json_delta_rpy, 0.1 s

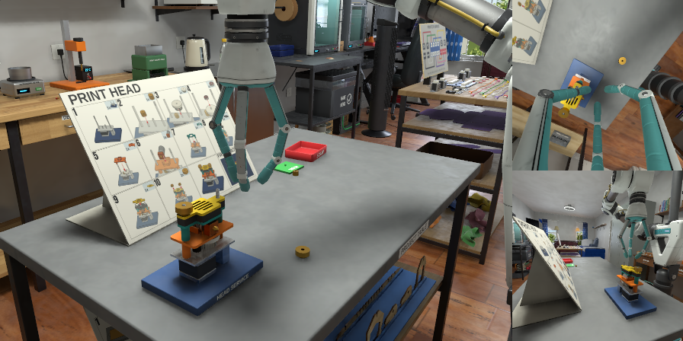R 406 171 167, 0 -1 -100, -99 -11 0, 32, tips 0 -22 199, 20 11 200, -19 11 199. Base. Camera -46 624 415, 65 -68 -34, -72 -69 0

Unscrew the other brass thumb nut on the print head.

{"arm": {"position": {"x": 5.1, "y": 15.0, "z": -0.2}, "rotation": {"roll": 0.0, "pitch": 0.0, "yaw": -11.6}}}
